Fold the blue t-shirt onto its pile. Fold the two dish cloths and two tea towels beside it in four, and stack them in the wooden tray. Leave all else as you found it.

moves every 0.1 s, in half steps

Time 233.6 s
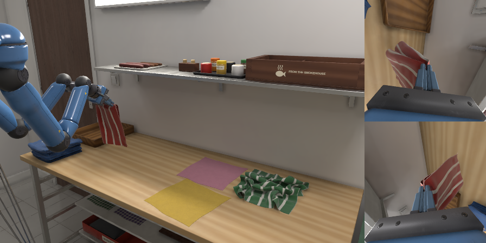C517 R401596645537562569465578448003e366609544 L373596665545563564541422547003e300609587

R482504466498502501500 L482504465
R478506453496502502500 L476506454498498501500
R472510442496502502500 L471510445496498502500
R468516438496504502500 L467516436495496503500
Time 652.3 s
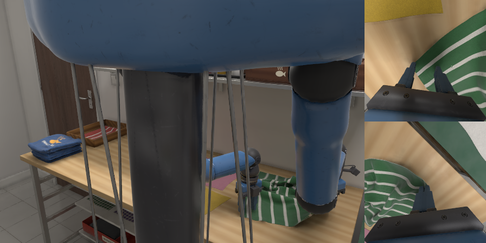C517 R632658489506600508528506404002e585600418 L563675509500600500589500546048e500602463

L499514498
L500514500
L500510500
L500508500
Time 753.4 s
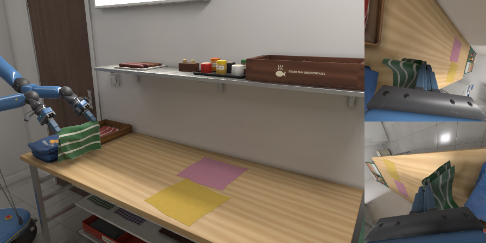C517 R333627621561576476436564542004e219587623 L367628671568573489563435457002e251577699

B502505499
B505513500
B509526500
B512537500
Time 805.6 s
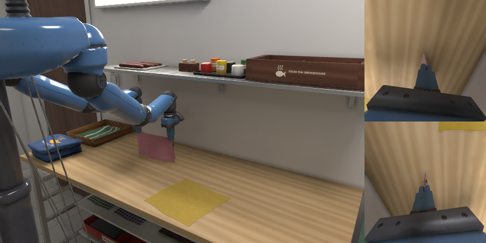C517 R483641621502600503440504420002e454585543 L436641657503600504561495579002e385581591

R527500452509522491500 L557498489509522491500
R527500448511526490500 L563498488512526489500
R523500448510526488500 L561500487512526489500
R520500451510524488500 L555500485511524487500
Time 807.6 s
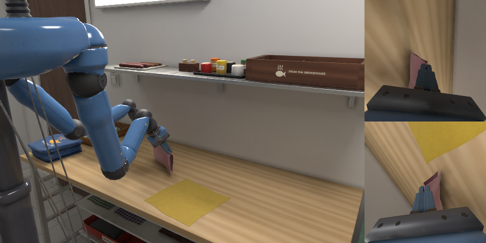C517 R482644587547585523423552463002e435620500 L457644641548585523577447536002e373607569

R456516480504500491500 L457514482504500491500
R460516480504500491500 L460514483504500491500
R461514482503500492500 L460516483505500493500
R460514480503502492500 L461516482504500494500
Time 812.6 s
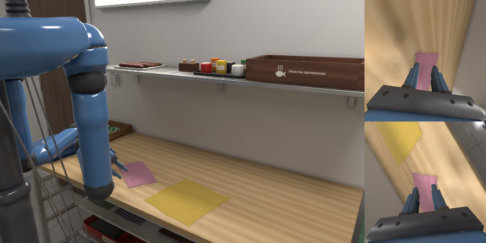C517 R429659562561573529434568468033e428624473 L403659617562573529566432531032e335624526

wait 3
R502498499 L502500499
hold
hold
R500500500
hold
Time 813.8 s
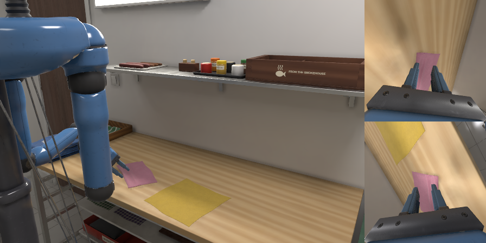C517 R431658563557575532434566464034e429624472 L402659616559575531566434536032e335624526

R520496512497480511507 L492496488493484508507
R524494517495476512500 L490494485491480509500
R524494521495472512504 L489494483489478510504
R523496522496472513500 L490496485489476510500
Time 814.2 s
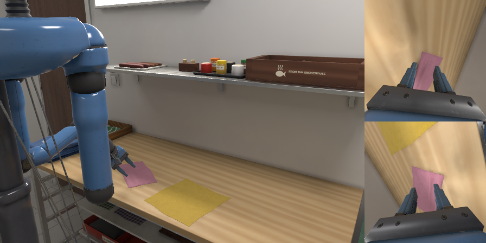C517 R436657567543582539437558448044e429624468 L400658613548581533564441550044e334624524

R523496522496472513504 L492496484488476508504
R521496523495472512500 L493498481488478506500
R519496524492472511503 L494498480488478506503
R517498525492474511500 L496498479488478506500
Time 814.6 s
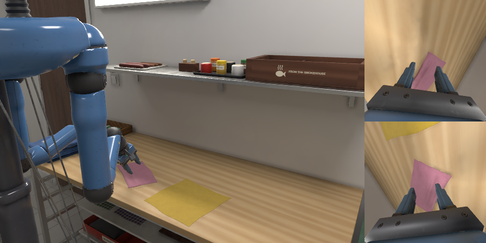C517 R441657573526587542444549433051e428624470 L398658609538586533556450566051e333624524

R516498528492474511504 L497498481488478506504
R515498526491472509500 L499500480487476505500
R514498527491472509503 L501500479487476505500
R513500525491474509500 L501500479487478505500
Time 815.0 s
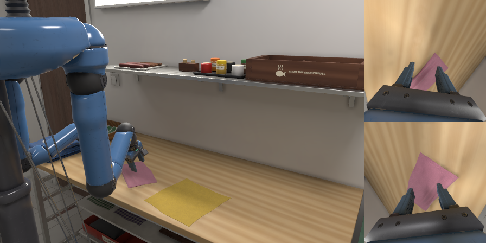C517 R444656579510591540457540419058e429624478 L398657604528591531544459580055e333624525

R510498524491474509504 L503500480487478502500
R508498525491474509500 L505500479487476500500
R507500526490474507503 L505500479487476500500
R507502526490474507500 L508502480487478500500
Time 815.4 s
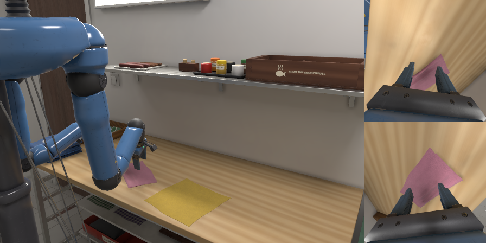C517 R446657584496594533472531409065e431623488 L399658600523594526529468590055e334624527

R504504525490474507504 L509504482487478500500
R501504524489474505500 L511504481488476499500
R501506524489474505503 L511506481487476497500
R498508523489474505500 L511508483487476497500
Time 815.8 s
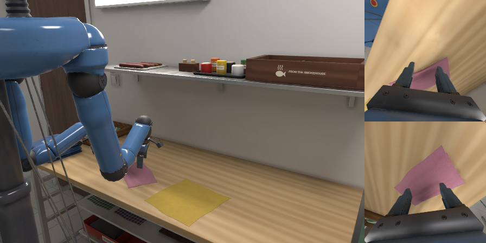C517 R447658589487596525488523404072e435620499 L401659596520596521514476596055e335624529

R498508521488476504504 L514510484487476497500
R498510521490476503500 L517510485489478497500
R496512522490474503503 L518512486489478497500
R492512520488474504500 L518512486488476495500
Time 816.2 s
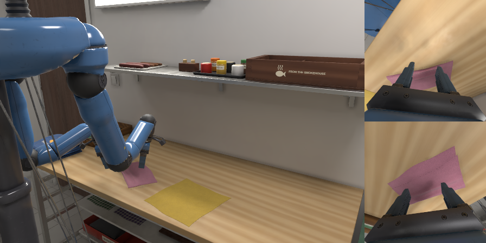C517 R446661595480597512509514401079e438616510 L405661592518597516493485599055e337624530

R491512518490476503503 L519512488490476494500
R491514518489476501500 L521514489490476494500
R490514516489476501503 L521516489490476494500
R491516514489476501500 L520516492492476493500
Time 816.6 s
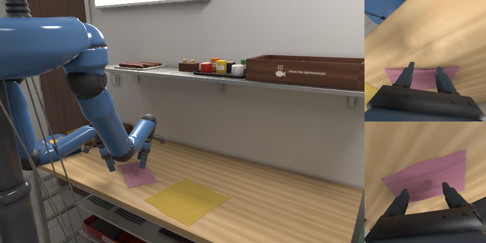C517 R443664599477597499527506404085e439611520 L410665590520597512474493596055e339624532

R493516513491478500500 L520514494492478493500
R492512511494480501500 L518512495493482495500
R492510506494484501504 L514510497495486496500
R494506505496490500500 L510508497498490496500
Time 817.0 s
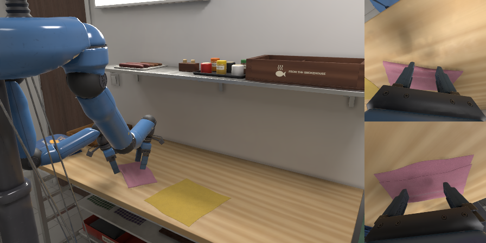C517 R442667601477597490541501409089e439605527 L414668589523597511461499592055e340624533

R497504504497494499500 L505504497498494496500
L502502499499496498500
hold
R500498500
hold
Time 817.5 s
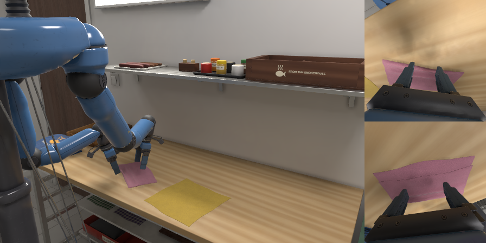C517 R442667601478597489542500409089e439604529 L414668589523597511459500591055e340624532

R499502498
R496506497
R495512494
R493516490
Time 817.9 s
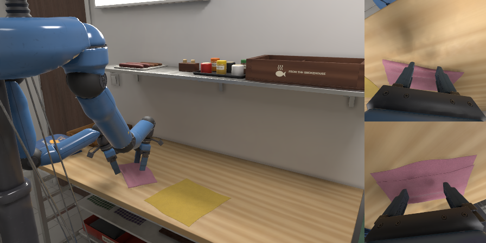C517 R441669600478597489542500409089e439605528 L414668589523597511459500591055e340624532

R491520491
R492522493
R493520495
R496518497
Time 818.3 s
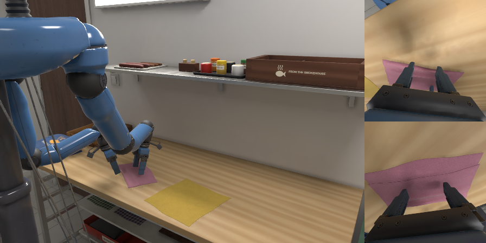C517 R439673599477597489542500409089e438606527 L414668589523597511459500591055e340624532

R500516500
R500512500
R500508500
hold
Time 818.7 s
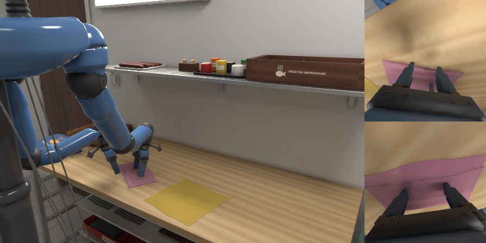C517 R439676599477597489542500409089e438606527 L414668589523597511459500591055e340624532

R500502500
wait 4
R500502500
R502502499
R503500501
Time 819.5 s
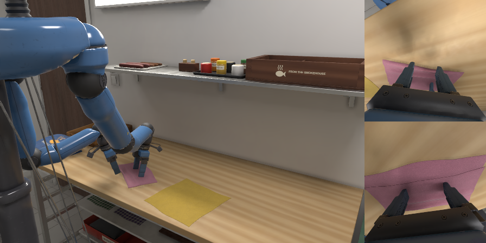C517 R439677599478597489542500409088e438605528 L414668589523597511459500591055e340624532

R506502504
R509502504
R511502503
R511502503
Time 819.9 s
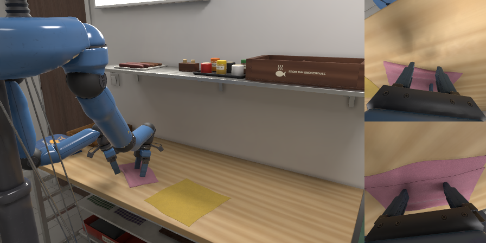C517 R441677600477597489542500409089e439604529 L414668589523597511459500591055e340624532

R511502503
R512502505
R512502505
R511502503
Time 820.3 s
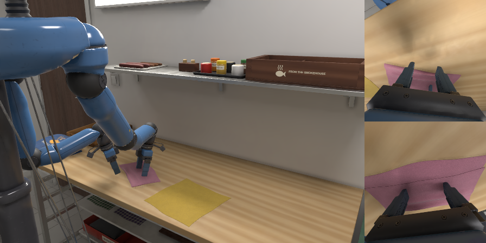C517 R444677601477597489542500409089e440603530 L414668589523597511459500591055e340624532

R509502504
R506502504
hold
hold
hold
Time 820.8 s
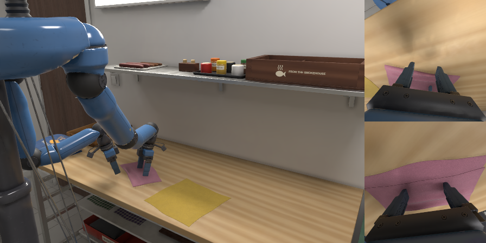C517 R445677601477597489542500409089e441602531 L414668589523597511459500591055e340624532

R500498500500500500497 L508500503
R500496500 L517500507
R500492500 L526500511
R500488500500500500496 L534500514498500501500
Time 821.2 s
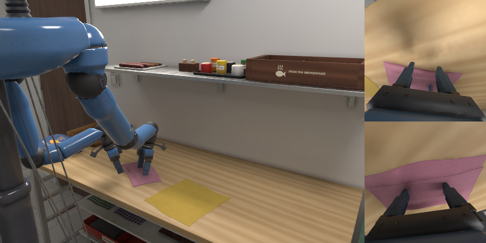C517 R445676601478597489542500409085e441602531 L418668591523597511459500591055e342624535

R500488500 L537502515
R502490499500500500490 L538502517
R505492502 L534504514
R512496505500500500491 L528508510
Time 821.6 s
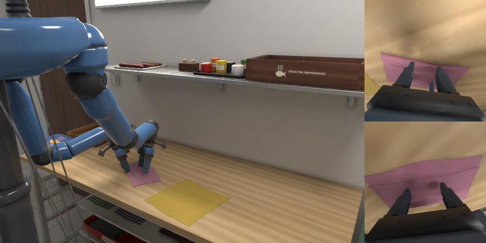C517 R446674602478597489542500409068e441602531 L426669594523597510459500591055e349623540

R519500511 L522510509
R522500513500500500491 L519510511
R521500510 L513514507
R515498508 L509514504
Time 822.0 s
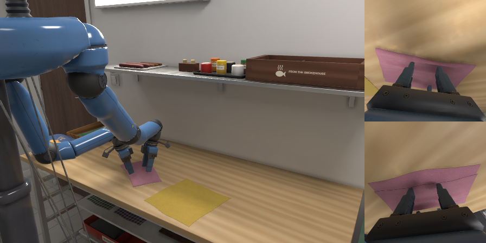C517 R450674604477597489542500409056e444599534 L430672596523597510459500591055e353622542

R506502504 L504514500
R501506502 L502512499
R499510498 L499512498
R499510498 L500510500
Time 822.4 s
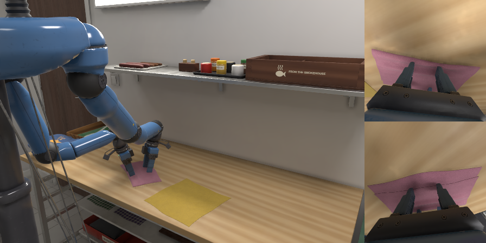C517 R450676604478597489542500409056e444597536 L431675596523597510459500591055e353622542

R500510500 L500508500
R501506502 L500504500
R500502500
hold
hold
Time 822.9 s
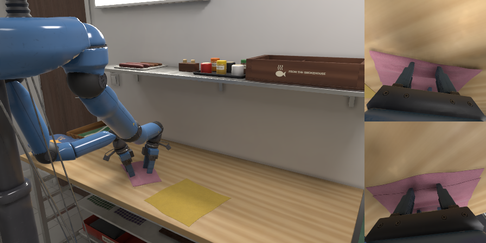C517 R451677604478597489542500409056e445596536 L431676596523597510459500591055e353622542

R500502500 L500504500
R500504500 L500506500
R500506500 L500506500
L497506499
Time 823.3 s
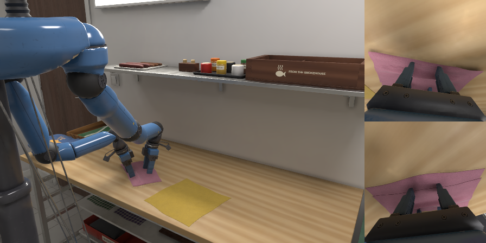C517 R451677604478597489542500409056e445596537 L431677596523597510459500591055e353622542

R500506500
L500506500
L500506500499500503500
R500506500500500500495 L498506501499500503497
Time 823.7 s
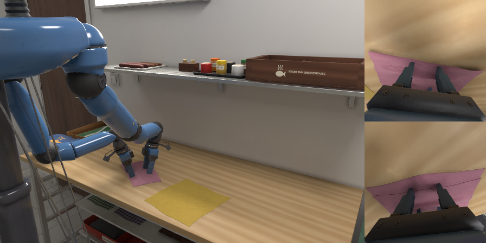C517 R451677604478597489542500409056e445596537 L431677596522597510459500591055e353622542

hold
hold
L500506500
R499506498501500502495 L500506500500500500494
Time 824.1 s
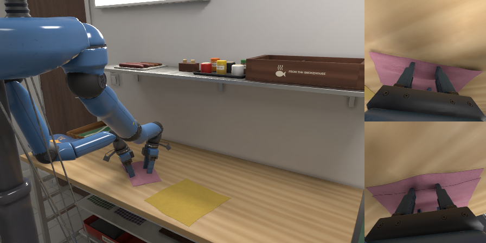C517 R451677604478597490542500409052e445596537 L431677596522597510459500591052e354622543

hold
hold
R500508500500500500495 L498506501500500500495
hold
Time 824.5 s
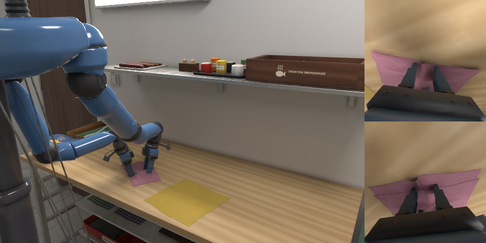C517 R451677604478597490542500409042e445596537 L431677596523597510459500591041e353622542

hold
R500506500500500500494 L498506501499500503495
hold
hold
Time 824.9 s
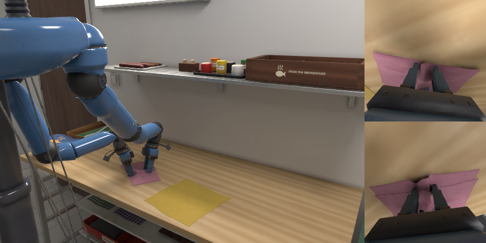C517 R451677604478597490542500409036e445596537 L431677596522597510459500591036e354622543

L500506500500500500500
R500506500501500502495 L500506500500500500495
hold
hold
hold
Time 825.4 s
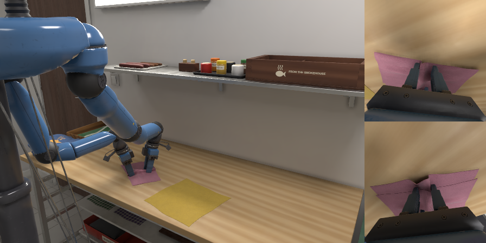C517 R451677604478597490542500409031e445596537 L431677596522597510459500591032e353622543

R500506500500500500495 L498506501500500500495
hold
hold
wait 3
R498506501500500500495 L498506501501500502494
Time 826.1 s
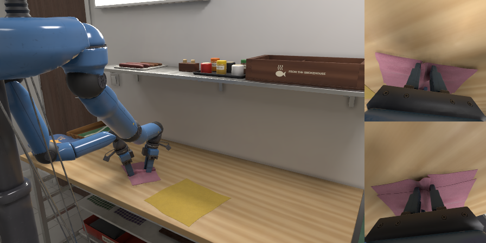C517 R451677604478597490542500409026e445596537 L431677596523597510459500591027e353622542

hold
hold
R499506498
hold
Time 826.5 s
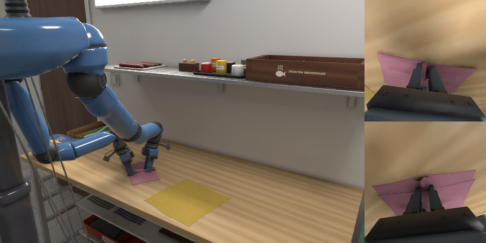C517 R451677604478597490542500409022e445596536 L431677596522597510459500591022e353622542

hold
R499506498498500501495 L498506501498500501495
hold
hold
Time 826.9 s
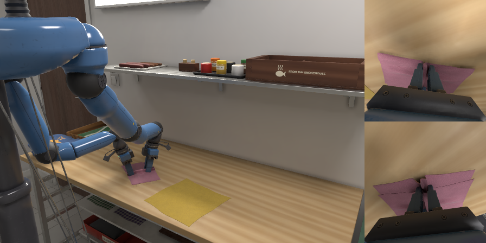C517 R451677604478597490542500409017e445596537 L431677596522597510459500591017e354622543

R500506500501500502494 L500506500500500500494
hold
hold
R500506500500500500496 L498506501500500500496
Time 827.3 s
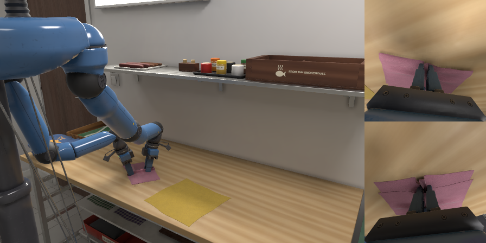C517 R450677604477597490542500409012e445596537 L431677596523597510459500591012e353622543

hold
hold
R500506500500500500495 L500506500501500502497
L500506500501500502497
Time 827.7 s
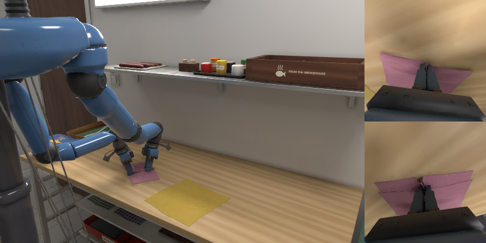C517 R450677604478597490542500409009e445596536 L431677596523597510459500591007e353622542

hold
R500506500500500500495
R500506500500500500495
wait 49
L498506501
L498504501
R500504500
R500502500 L498502501
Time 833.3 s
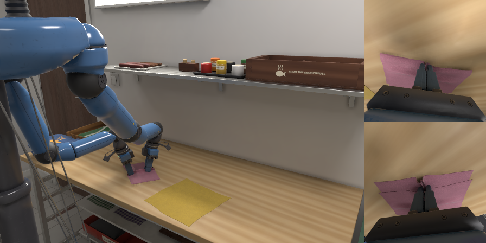C517 R450677604478597490542500409008e445597536 L431677596522597511459500591007e353622542

R500500500
L500500500
R500498500 L499498498
R500496500 L497496499
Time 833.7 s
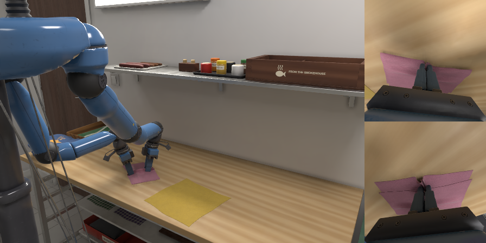C517 R450677604478597490542500409008e445597536 L431676596522597510459500591006e353622542

R499494498 L497496499
R501494497 L500498500498500501490
R502496499 L500500500
hold
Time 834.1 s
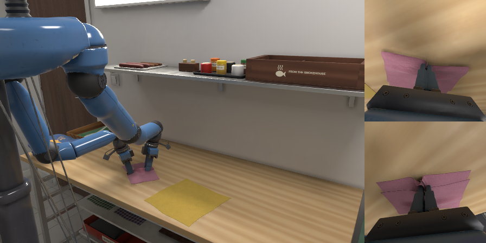C517 R450676604478597490542500409008e444598535 L430675596522597510459500591003e354622543

hold
hold
hold
R500494500500502500500 L499502498502502499500
R500490500500504500500 L499500498501504497500
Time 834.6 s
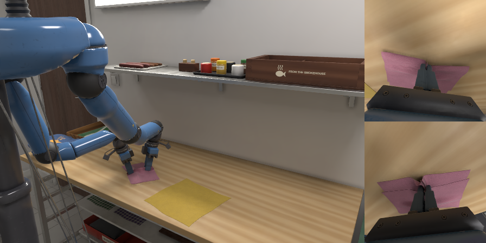C517 R450675604478597490541500409008e444598535 L430675596523597510459500591003e353622542

R500488500 L499494498
R501484502 L499488498500502500500
R501480502 L499480498
R500474500 L499476498
